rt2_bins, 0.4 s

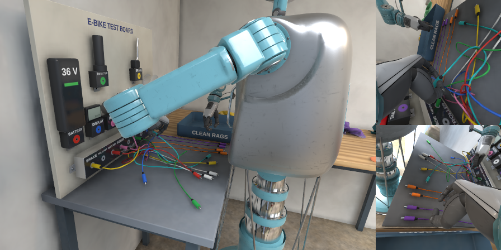R 317 -214 88, -18 -13 -97, 25 95 -17, 12, tips 17 28 106, 18 66 108, 6 43 74. L 468 63 107, 43 -6 -90, 16 99 1, 1, tips 18 -35 106, 19 -57 107, 7 -45 62. Base. Camera -46 750 429, 44 -84 -30, -88 -47 4

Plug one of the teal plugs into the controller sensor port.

0 128 128 128 128 128 128 221 128 128 128 128 128 128 128 128 128 153 153 121 128 135 183 255 128 128 128 128 128 128 128 128 128 128 128 128
